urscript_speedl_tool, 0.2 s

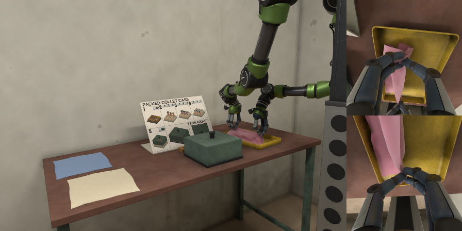R 471 403 1378, 3 100 1, 84 -3 54, 0, tips 0 -5 142, 12 6 145, -12 7 145. L 365 404 1541, -3 100 -2, 84 3 54, 0, tips 0 3 141, 12 -9 144, -12 -7 144. Base. Camera 474, -1 20 98, 100 4 0

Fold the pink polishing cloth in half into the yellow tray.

speedl(in_tool([-0.001, 0.052, 0.051, 0.00, 0.00, 0.00]), a=5) # right
rq_move(255) # right
set_thumb([0.000, 0.000, 0.000]) # right
set_index([0.000, 0.000, 0.000]) # right
set_middle([0.000, 0.000, 0.000]) # right
speedl(in_tool([0.001, 0.055, 0.047, 0.00, 0.00, 0.00]), a=5) # left
rq_move(255) # left
set_thumb([0.000, -0.005, -0.002]) # left
set_index([0.000, 0.000, 0.000]) # left
set_middle([0.000, 0.000, 0.000]) # left
set_base([0.000, 0.000, 0.00])
